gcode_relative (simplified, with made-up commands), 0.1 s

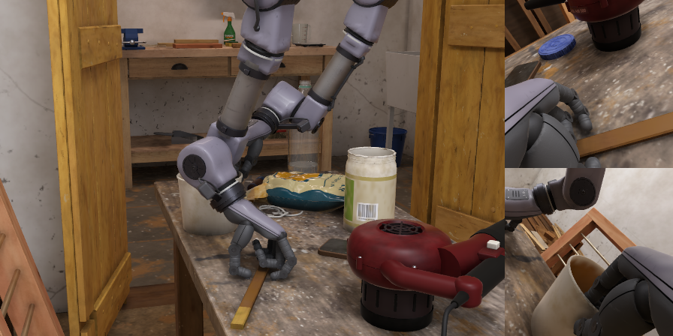R 220 17 756, 12 34 -93, 22 91 36, 3, tips 15 35 125, 21 53 126, 5 54 126, -11 53 122, -31 63 110. L 31 260 657, -8 24 -97, 88 47 4, 18, tips 16 -23 108, 23 -68 109, 5 -44 74, -11 -40 66, -27 -37 60. Base. Camera -433 1156 1089, 46 -86 -23, -88 -47 0

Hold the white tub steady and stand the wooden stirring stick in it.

T1 G91 G1 X0.0 Y0.0 Z0.0 A0.0 B0.0 C0.0 S0.0
T1 M100 (thumb) 0.9 5.8 -0.8
T1 M100 (index) 0.6 -2.3 -1.4
T1 M100 (middle) 0.0 3.4 -1.0
T1 M100 (ring) -0.7 -2.7 -0.8
T1 M100 (little) -0.3 -1.4 0.1
T2 G91 G1 X0.0 Y0.0 Z0.0 A0.0 B0.0 C0.0 S12.1
T2 M100 (thumb) 0.0 -3.0 0.0
T2 M100 (index) 0.0 3.0 0.0
